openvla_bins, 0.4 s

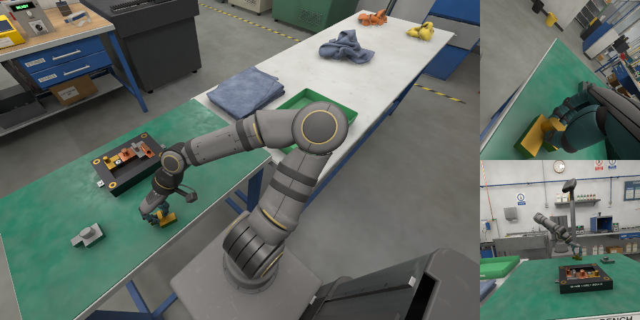R -231 162 589, 0 62 79, -86 39 -31, 9, tips 13 28 104, 21 49 106, 5 49 105. Base. Camera 599, 0 -61 -79

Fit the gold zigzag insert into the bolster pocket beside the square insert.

126 114 114 128 128 128 0 128 128 128 128 128 128 128 127 128 128 128 128
